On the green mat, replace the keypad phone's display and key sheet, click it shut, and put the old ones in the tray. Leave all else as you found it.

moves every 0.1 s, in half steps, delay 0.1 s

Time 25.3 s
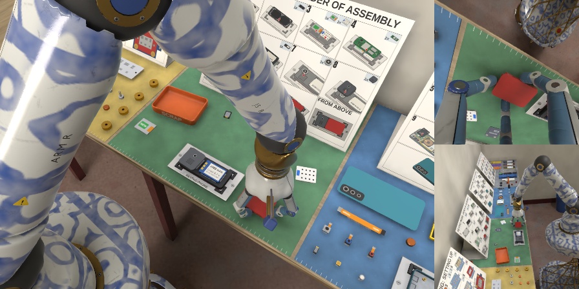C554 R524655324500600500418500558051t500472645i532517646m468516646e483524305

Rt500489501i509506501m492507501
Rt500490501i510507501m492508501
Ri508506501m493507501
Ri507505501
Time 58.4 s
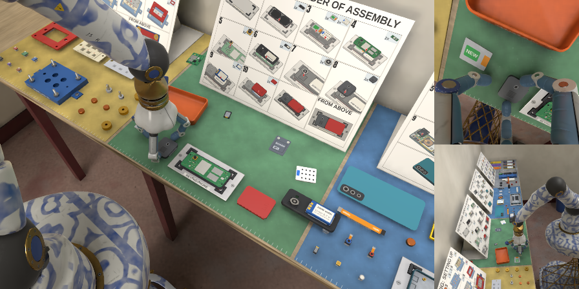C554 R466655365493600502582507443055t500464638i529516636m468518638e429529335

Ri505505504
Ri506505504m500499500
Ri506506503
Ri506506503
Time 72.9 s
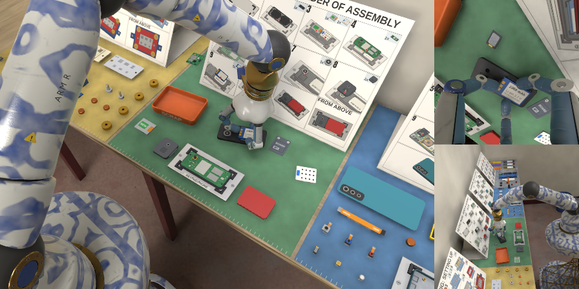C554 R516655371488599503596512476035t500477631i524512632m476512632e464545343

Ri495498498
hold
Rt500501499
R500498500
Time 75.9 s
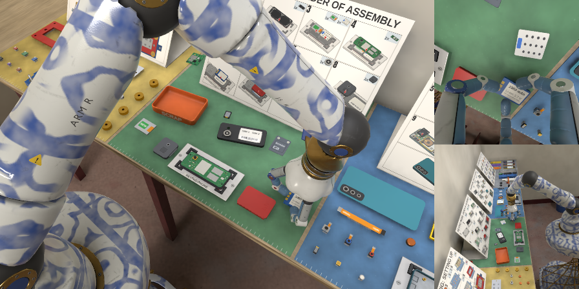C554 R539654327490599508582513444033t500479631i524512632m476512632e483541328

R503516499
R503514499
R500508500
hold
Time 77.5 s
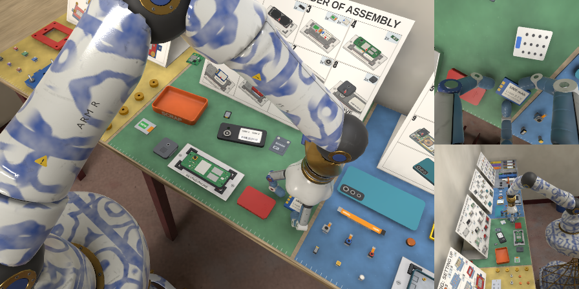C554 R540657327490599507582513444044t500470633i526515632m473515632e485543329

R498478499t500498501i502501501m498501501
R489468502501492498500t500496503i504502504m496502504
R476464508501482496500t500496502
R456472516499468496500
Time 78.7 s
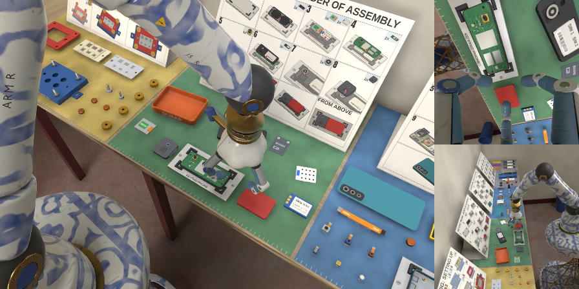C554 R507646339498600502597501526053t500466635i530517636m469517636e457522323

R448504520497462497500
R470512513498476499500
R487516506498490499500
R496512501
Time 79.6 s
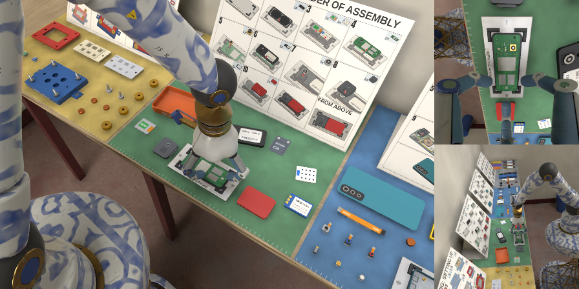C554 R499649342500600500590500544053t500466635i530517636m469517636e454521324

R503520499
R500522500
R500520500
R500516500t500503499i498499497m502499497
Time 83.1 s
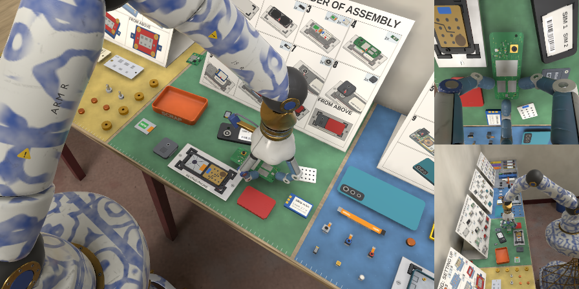C554 R527655344500600500590500543043t500470633i526515633m475514633e472534331

R498516499
R500512500
R500506500
Rt500504499i496496498m503498499
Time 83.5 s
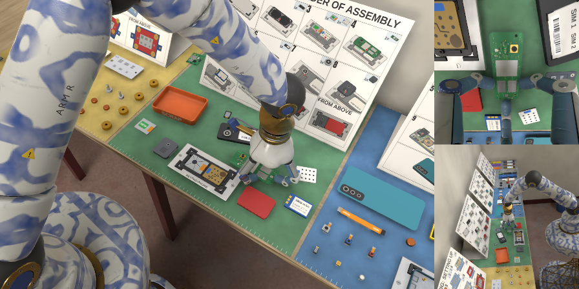C554 R527658344500600500590500543043t500470633i526515633m475514633e473536331

Rt500501499i499498499m501499499
R500498500t500499500i501500500m499500500
R500496500t500498500i501501500m499501500
R500496500t500498500i502502500m498502500
Rt500497500i503502501m497502500
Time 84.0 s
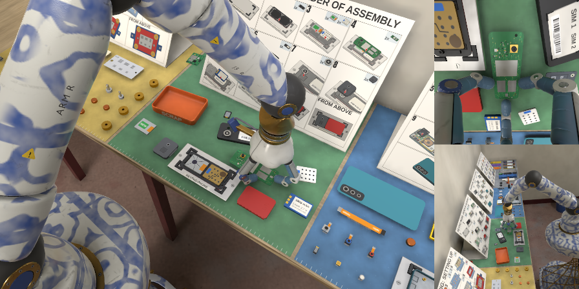C554 R527658344500600500590500543044t500469633i526515633m475514633e473536331

Rt500496503i505502503m495503503
Ri503501503
Rm497502503
R500498500t500500501
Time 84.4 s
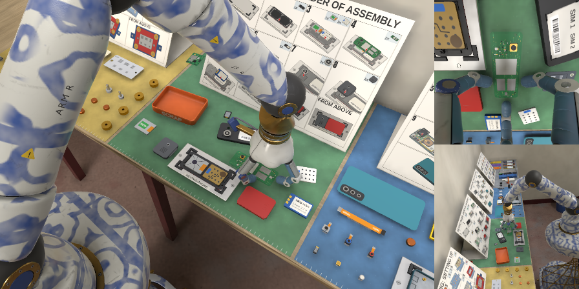C554 R527657344500600500590500543053t500465635i531517636m471517635e473536331

R500490500
R498482499t500503498i497499497m503499497
R490472499t500503497i497499499m503499499
R478464497499498497500t500505497i494497498m506497498
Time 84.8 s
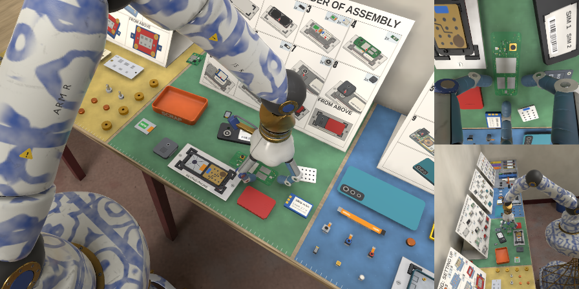C554 R527655344500600501590500543053t500465636i530517636m470517635e472535331

R458468494496498494500t500501499i500499500m500499500
R436476490494500494500t500500501i498498498m502498498
R422482487493500491500t500502500i496497497m504497497
R418484486493500491500t500499500i501501498m499501499
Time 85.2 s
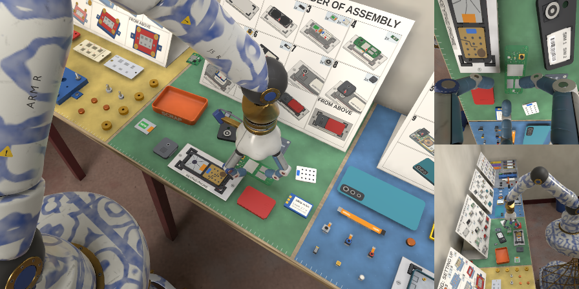C554 R518649343503600499590498544046t500468634i527515634m473515634e463528328

R429490490494500494500
R445498493494500494500t500498499
R468508495
R484512497
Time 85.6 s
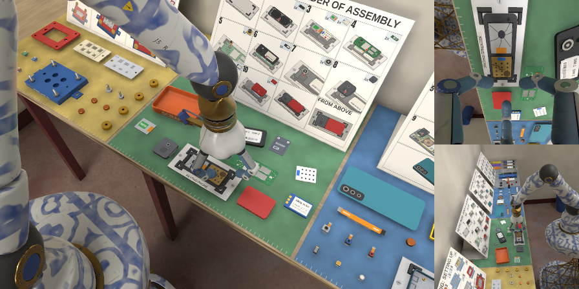C554 R504647341509599494590494544047t500468633i527516632m473516633e449522326

R496510499
hold
hold
R500508500
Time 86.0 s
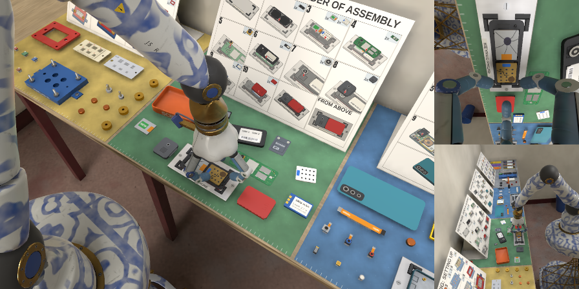C554 R502649340510599494590494544048t500468633i528516632m472516633e449523327

R500514500
R499520502
R497522501
R500520500
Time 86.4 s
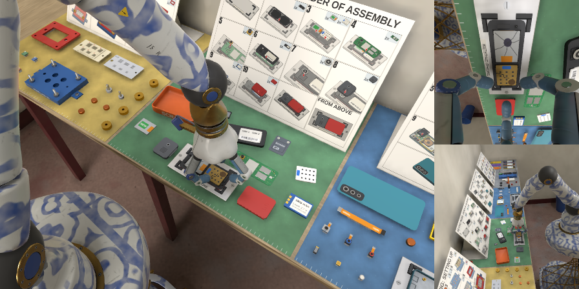C554 R501652340510599493590494544048t500468633i528516632m472516633e450524328

R500516500t500503500i497498500m503499500
R500510500t500508500i495497500m504497500
R500504500t500510500m504497500
Rt500507500i496498500m504497500
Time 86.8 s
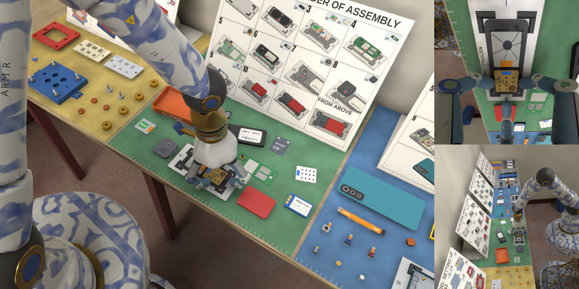C554 R501655341510599493590494544044t500470633i526515632m474515633e452526330

Rt500501499i500499500m505498500
Rt500501499i499499500m501500500
Rt500503497i496497498m502499498
Rt500504498m502499498
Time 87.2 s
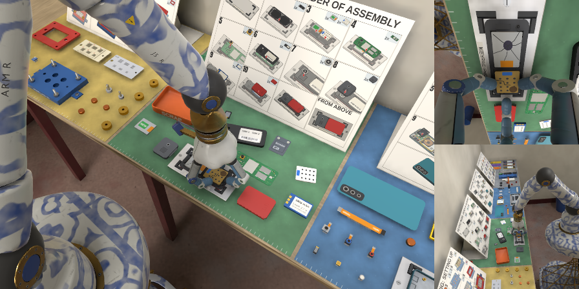C554 R501655340510599494590494544037t500473633i525515633m479512633e452526330

hold
hold
R500496500
R500488500
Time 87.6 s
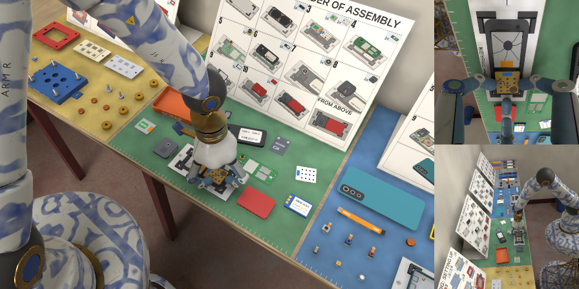C554 R501655340510599494590494544036t500474633i524515633m480512631e452526330

R499476502
R497468508500502500500
R492474523500508500500e468498506
R486484540500514500500e466510520
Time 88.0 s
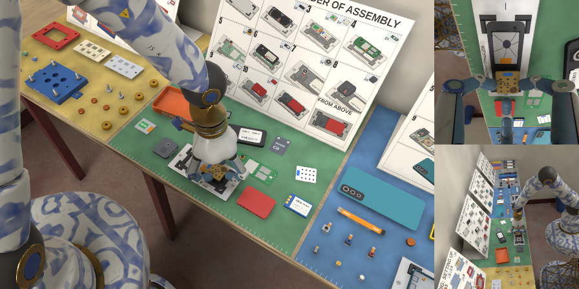C554 R501650342510599494590494543035t500474633i524516633m481511631e447524329

R480496559498520499500e466522530
R476502574500526500500e466532537
R473506584500528500500
R471508583500528500500t500503499i497495498
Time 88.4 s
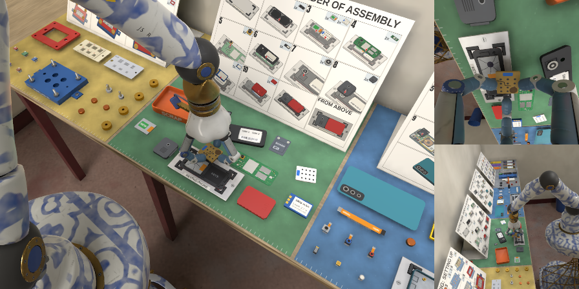C554 R497649353509599492595494530035t500474633i524516633m481511631e442528334

R476512570502524501500
R481516553502518501500
R489518530502510501500
R495518513502504501500
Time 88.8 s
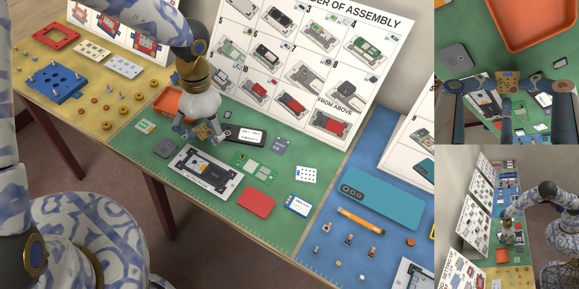C554 R492652369507599490599494512035t500474633i524515633m481511631e436537342

hold
R500502500500500500500
R501500498
hold
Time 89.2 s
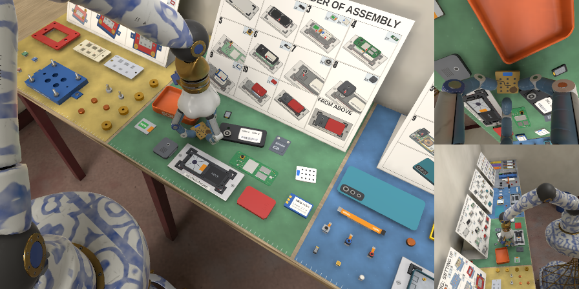C554 R492654370507599490599494511035t500474633i524515633m481511631e437537343

hold
hold
R497508501500502500500
R496516501
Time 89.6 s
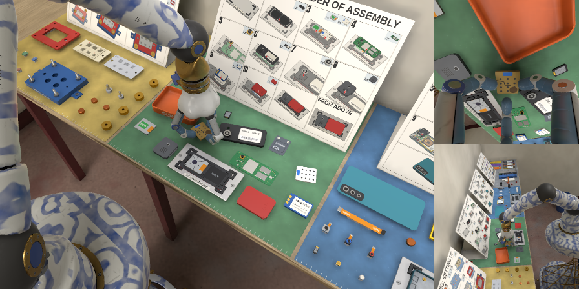C554 R492654369507599490599494511035t500474633i524515633m481511631e437537343

R497518501
R499514502
R500508500
Rt500502499i497496498
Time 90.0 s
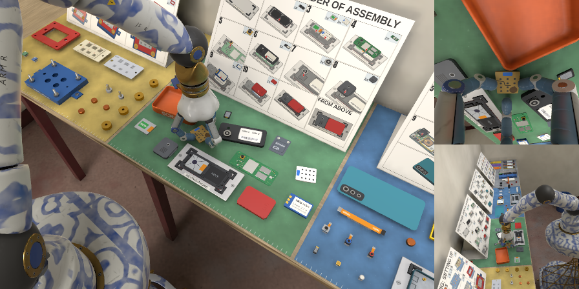C554 R491658370507599490599494510035t500474633i524515633m481511631e437539344

Rt500501500i499499500
Rt500499500i501500500
Rt500498500i501501500m499501500
Rt500498500i502501500m498501500
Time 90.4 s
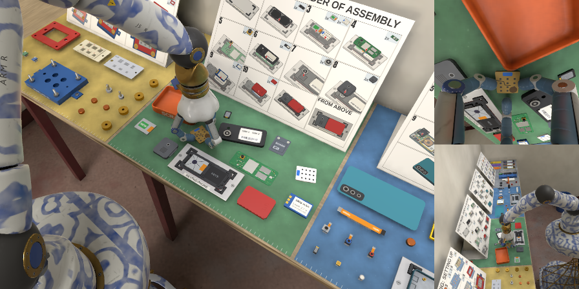C554 R491658370507599490599494510036t500473633i524515633m481511631e437539344

Rt500497500i503502500m497502500
Rt500496500i504502503m496502500
Ri504502503
hold
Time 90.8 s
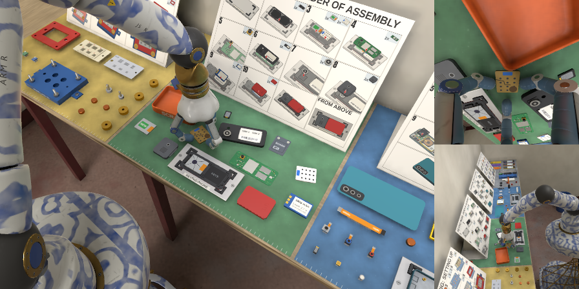C554 R491658370507599490599494510042t500470633i526517633m477513631e437539344

Ri504502503
Ri505503503
hold
Ri506503503
hold
Ri507504504
hold
Ri508504504
R501500503i508505504
R501492503i509505504
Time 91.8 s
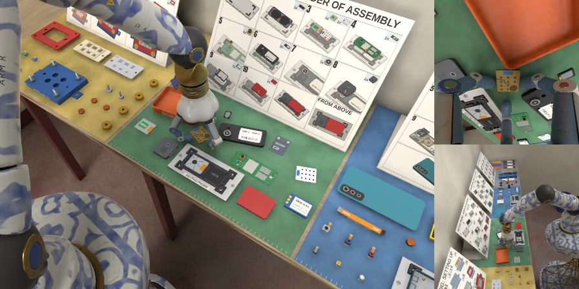C554 R491657369507599491599494510045t500468633i527517635m476514631e437539344

R501480498
R500468483500494500500i505503501
R500462464500484500500i496497497m498501501
R500466441500472500500i493495495m497502501
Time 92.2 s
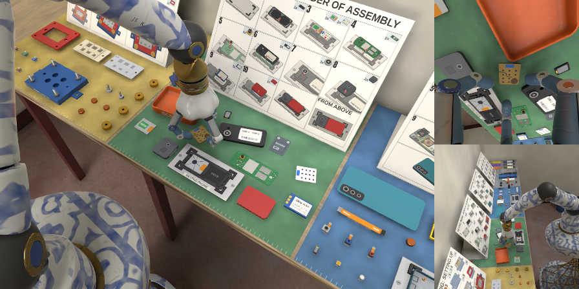C554 R491651366507599491599494515051t500469633i535521638m476514631e436534340

R502476422498464499500i493495495
R500484422498464499500m498501501
R500490432498468499500
R499500455498478499500
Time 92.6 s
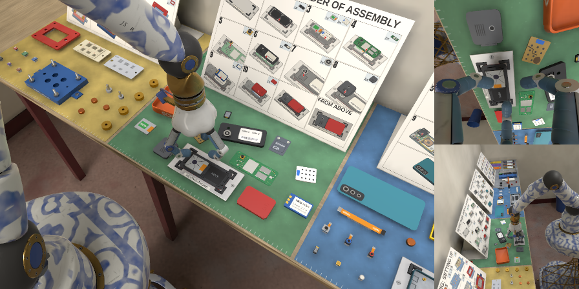C554 R491648352509599493593494537047t500468633i528517633m473516632e438525331

R500508475497490501500
R501510492
R501504498
R500500500500500500500
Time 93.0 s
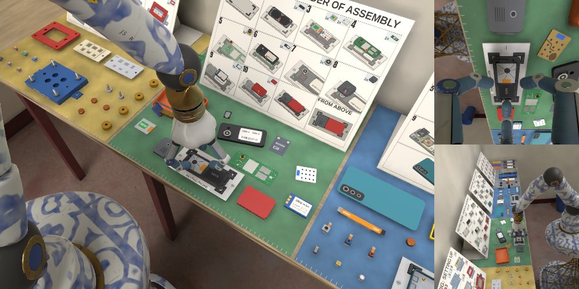C554 R491649347510599493590494544047t500468633i528516633m473516632e441523328

hold
R500502500
R500508500
R500514500
R500518500e501512515
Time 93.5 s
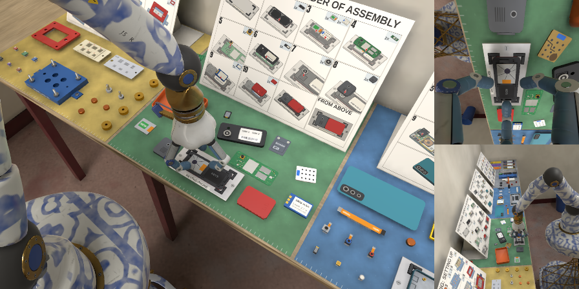C554 R491650347510599493590494544047t500468633i528516633m473516632e441524329

R500522500
R500520500
R500516500t500501499i497498500m502499500
R500510500t500507499i496497500m504498500
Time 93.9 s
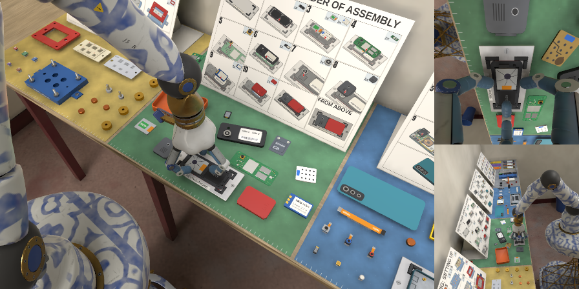C554 R491654348510599493590494544047t500468633i528516633m473516632e442526332

Rt500509500i496497500
Rt500508500i496497500m504497500
R500500500t500501500i496498500m504497500
Ri500499500m504497500
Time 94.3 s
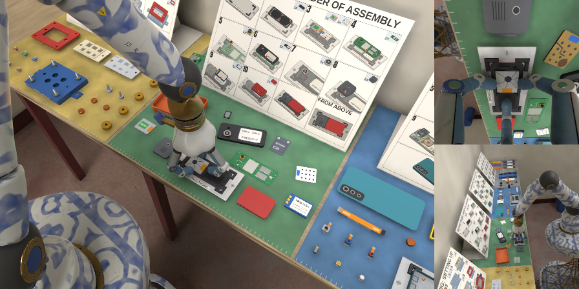C554 R491655347510599493590494544039t500474634i525514633m477514632e443526332

Rt500502498i497498498m501499499
Rt500504497i496498497m502499498
Rt500504498
Ri496497498
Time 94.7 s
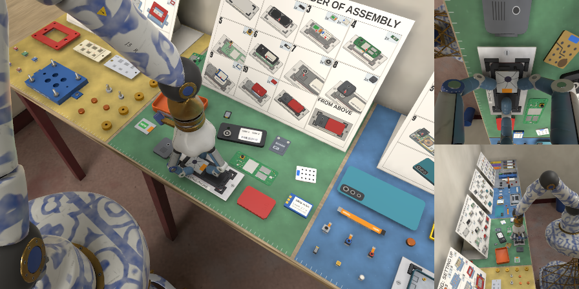C554 R491655347510599493590494544035t500473633i524514633m480511632e443526332

Ri497496499
hold
Rt500503499i499496499m499501501
hold
R501494498
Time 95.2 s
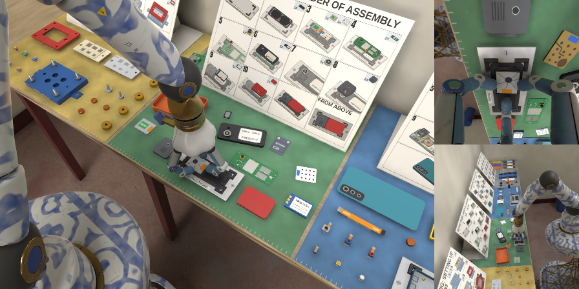C554 R491655347510599493590494544034t500474633i523515632m481511631e443526332

R500486500
R501474504
R500466513500504500500
R501476528500514500500
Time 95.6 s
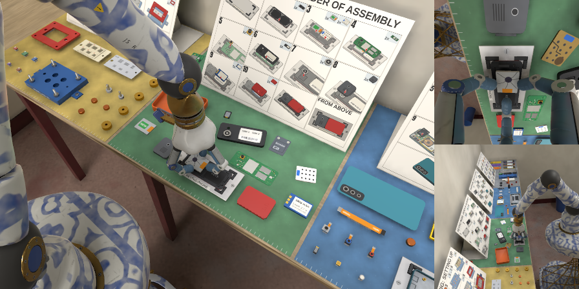C554 R491652348510599493590494544035t500474633i523514632m480512631e441524330

R501490547500522500500
R502502566500530500500
R501508575500534500500
R501514570500532500500
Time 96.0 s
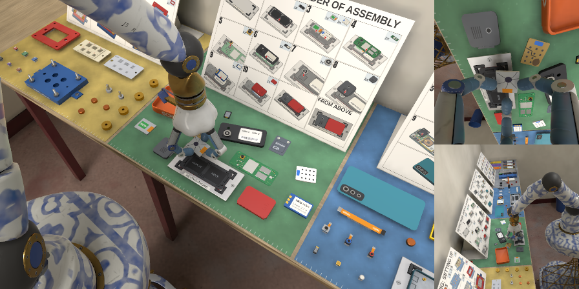C554 R491650359508599492596494526035t500474633i524514632m480512631e437531337

R501514558500526500500m501500500
R502516537502516501500i497496498m501499499
R502516518502508501500t500504498
R501510504i498496499
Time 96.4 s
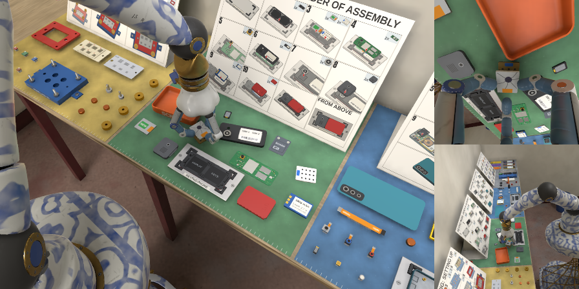C554 R491653369507599490599495511035t500474633i524514632m480512631e436537342

Rt500503499m499500501
R500500500
hold
hold
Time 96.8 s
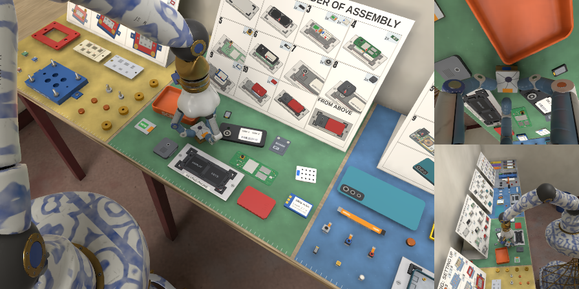C554 R492654370506599490599495510035t500474633i524514633m480511631e437538343

R498506499
R496512499
R496514499
R499512497
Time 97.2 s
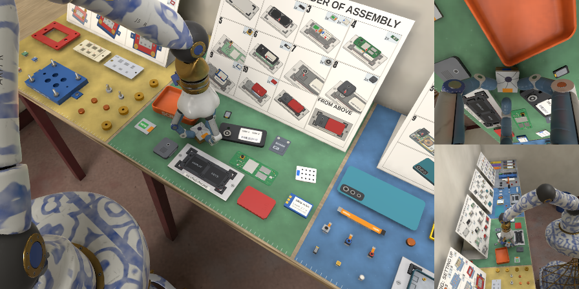C554 R491655370506599490599495510035t500474633i524514633m480511632e437538343

R501508498
Rt500502499i498497499
Rt500501500i499499500
R500498500t500499500i501501500
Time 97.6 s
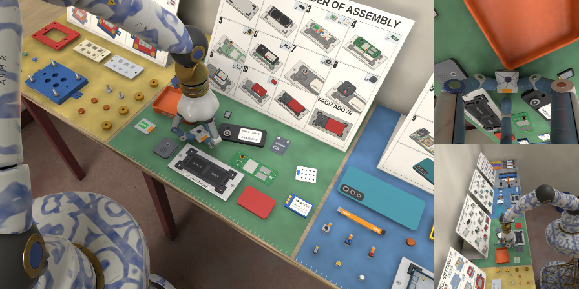C554 R491657370506599490599495510035t500474633i524514633m480511632e437539344

Rt500498500m499501500
Rt500497500i502501500m498501500
Rt500496500i503502500m495503500
Rt500495500i504502501m494504501
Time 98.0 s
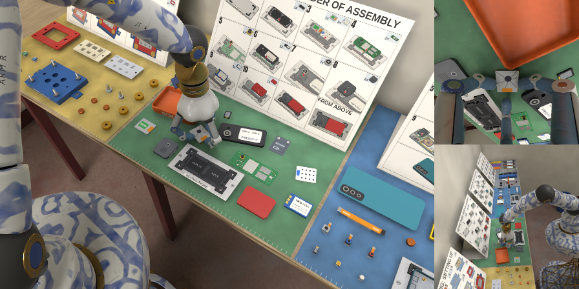C554 R491657370506599490599495510037t500472633i525515633m479512632e437539344

R500500500i502501500
Rt500498499
Rm498501500
hold
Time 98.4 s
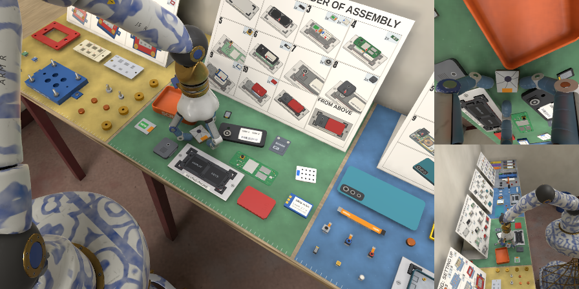C554 R491657370506599490599495510047t500468633i527516633m473516633e437539344

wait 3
R500490500
R500480500
R494466500500498500500
R485460501499492502500t500499503i503502504m497502504
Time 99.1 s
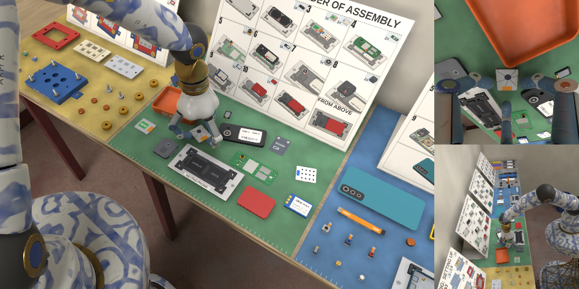C554 R491654370506599490599495510048t500468632i527516633m473516632e436537342

R466468505498480506500t500497505i504502505m496503506e481480483
R452482509497468509500t500497504m496502505
R435490511498458512500
R426492512498452512500
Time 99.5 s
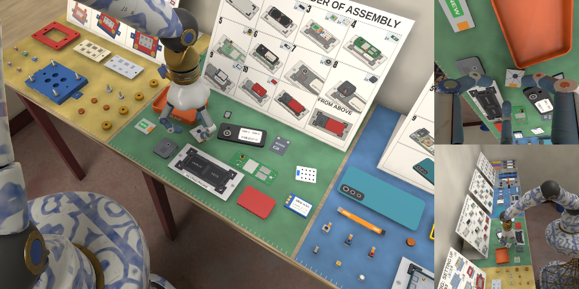C554 R484649371504599490597498524055t500465637i531518637m469518638e433533339

R419492512500450513500
R419494514499450515500
R421494513501450515500
R423496513502452513500
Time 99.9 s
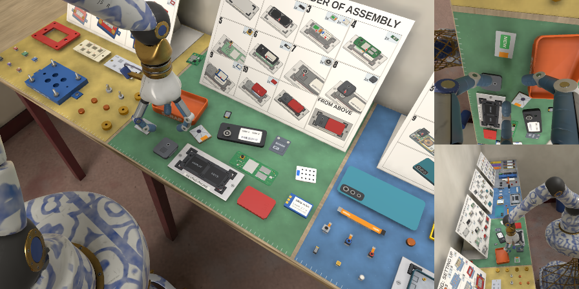C554 R466647374498599490579508560056t500465637i531518638m468518638e430528334

R435502509502460511500
R451508508501468509500
R471514505500482506500
R487516502501492504500
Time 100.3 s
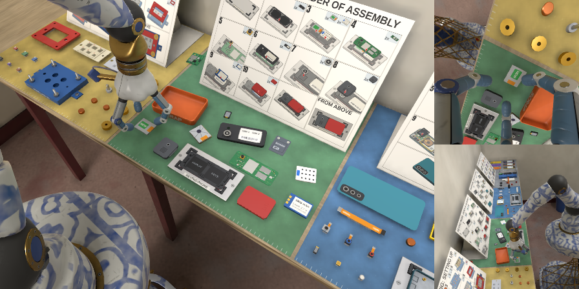C554 R453648376494599490559512580056t500465637i531518638m468518638e429528333

R497510501
R500504500
hold
hold
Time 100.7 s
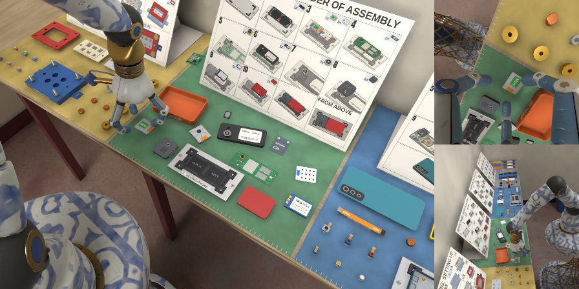C554 R452650376492599490558512581056t500465637i531518638m468518638e430528334

R501506498
R501514498
R500522500e493514513
R500526500
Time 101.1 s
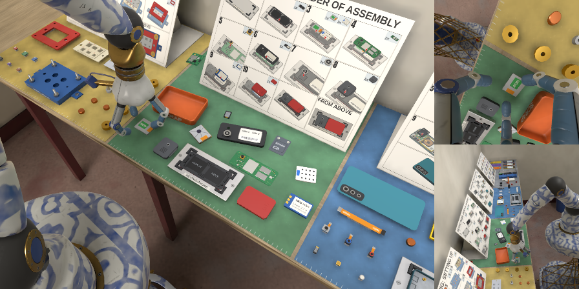C554 R452652376492599490558512581056t500465637i531518638m468518638e430529335

R500522500
R501518498t500501499i498499497m503499497
R500514500t500506496i496498495m505498495
R500510500i496498495
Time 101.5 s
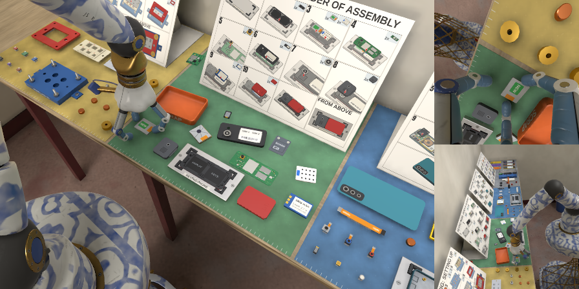C554 R452657376492599490558512581054t500465636i530518637m469518637e429532338

R500506500t500503497i496498497m504498497
Ri496498499m503498499
Ri501500500m499500500
Rt500501500i501501500
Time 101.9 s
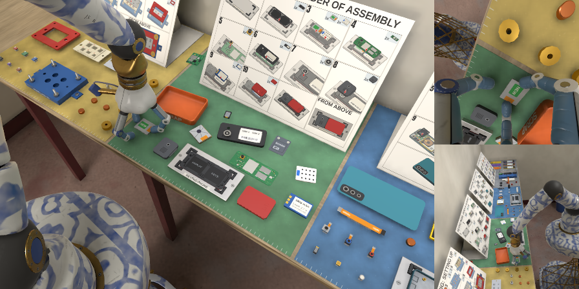C554 R452658376492599490558512581046t500469633i527515633m472516633e430533338

Rt500502500i501501500
Rt500503500
hold
Rt500503499i497499499m502499499
Rt500503499i496498498m503498498
hold
